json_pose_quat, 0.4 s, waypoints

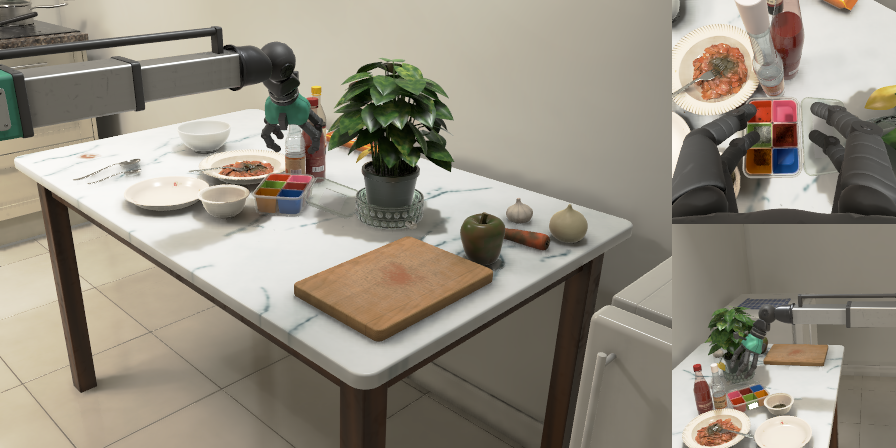R -18 934 145, -35 45 -82, 79 61 0, 60, tips 18 -38 147, 18 38 147, -18 38 146, -18 -38 146. Camera 1136 -6 588, -67 62 -40, 68 74 0
{"arm": {"position": [-0.018, 0.934, 0.145], "rotation": [0.269, -0.421, -0.856, -0.132], "gripper": 0.060, "thumb": [0.018, -0.038, 0.147], "index": [0.018, 0.038, 0.147], "middle": [-0.018, 0.038, 0.146], "ring": [-0.018, -0.038, 0.146]}}

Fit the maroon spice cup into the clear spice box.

{"arm": {"position": [-0.018, 0.934, 0.172], "rotation": [0.260, -0.422, -0.859, -0.128], "middle": [-0.018, 0.039, 0.146]}}
